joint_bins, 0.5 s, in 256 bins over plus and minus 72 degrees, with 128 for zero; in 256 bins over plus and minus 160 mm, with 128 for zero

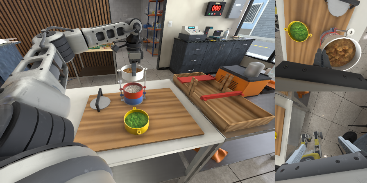R joints -7 133 39 110 -40 97 -139, 313 -255 386, 0 0 -100, 0 -100 0, 110. L joints 119 67 -109 84 -80 99 -20, 451 429 235, 1 1 -100, 59 81 1, 3. Torso joints 363. Base. Head 44 35. Camera 103 62 473, 59 57 -57, 70 -71 0

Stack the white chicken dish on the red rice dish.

128 128 128 128 128 128 128 255 124 130 127 130 126 123 129 0 128 128 128 128 128 128
